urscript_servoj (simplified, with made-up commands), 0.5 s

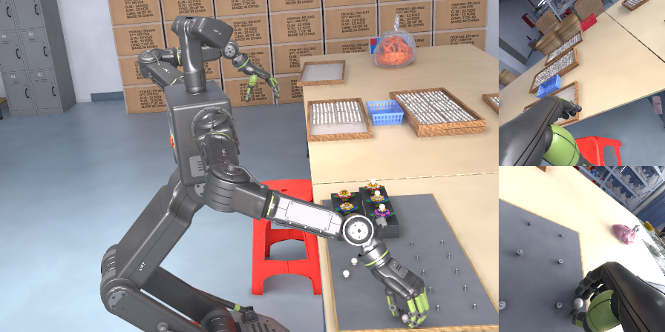R joints 104 100 -123 80 -112 39 -142, 342 -706 26, -1 0 -100, 73 -69 -1, 23, tips 15 28 124, 21 65 126, 4 66 125, -12 66 122, -27 68 109. L joints 60 121 -49 124 104 -57 11, 313 455 254, 0 0 -100, -100 0 0, 96, tips 15 12 123, 21 -106 124, 4 -106 125, -13 -107 122, -28 -104 102. Torso joints 347. Base. Camera -153 -1725 815, 17 92 -35, 97 -21 -9
right: servoj([1.8109, 1.7477, -2.1466, 1.3995, -1.9584, 0.6764, -2.4786])
right: rq_move(195)
right: set_thumb([0.015, 0.028, 0.124])
right: set_index([0.021, 0.065, 0.126])
right: set_middle([0.004, 0.066, 0.125])
right: set_ring([-0.012, 0.066, 0.122])
right: set_little([-0.027, 0.068, 0.109])
left: servoj([1.0404, 2.1060, -0.8540, 2.1650, 1.8090, -0.9881, 0.1966])
left: rq_move(0)
left: set_thumb([0.015, 0.012, 0.123])
left: set_index([0.021, -0.106, 0.124])
left: set_middle([0.004, -0.106, 0.125])
left: set_ring([-0.013, -0.107, 0.122])
left: set_little([-0.028, -0.104, 0.102])
set_torso([0.347])
set_base([0.000, 0.000, 0.0000])

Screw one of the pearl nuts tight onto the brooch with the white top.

right: servoj([1.8014, 1.7406, -2.1628, 1.3904, -1.9563, 0.6484, -2.4679])
right: set_thumb([0.014, 0.028, 0.124])
left: servoj([1.0384, 2.1039, -0.8511, 2.1648, 1.8074, -0.9895, 0.1992])
set_base([0.000, 0.000, -0.0001])
